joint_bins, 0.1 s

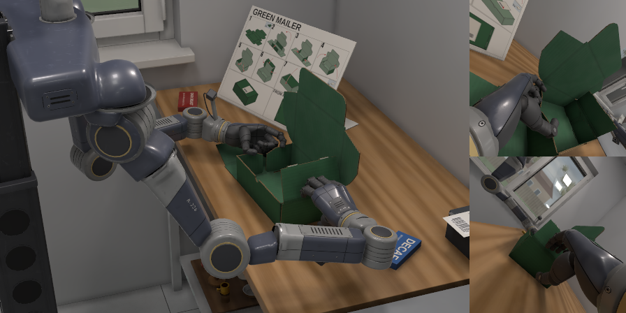R joints 32 40 -20 43 97 -108 -112, 506 -172 870, 12 76 -63, -17 64 75, 61, tips 15 9 124, 21 84 125, 4 86 125, -12 85 121, -28 87 109. L joints 19 10 -5 76 87 -63 -4, 531 97 878, 7 -99 -11, -100 -7 2, 46, tips 15 -3 115, 15 -84 117, 6 -44 74, -10 -40 66, -21 -39 60. Torso joints 565. Base. Camera -191 -1319 1769, 35 79 -50, 91 -41 0

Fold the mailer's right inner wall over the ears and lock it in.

126 124 126 143 122 135 137 128 128 134 127 128 125 128 128 127 128 128 126 128 128 128 128 128 128 128 127 128 128 128 130 128 128 128 128 128 128 128 128 128 128 128 128 128 128 128 128 128 128 128
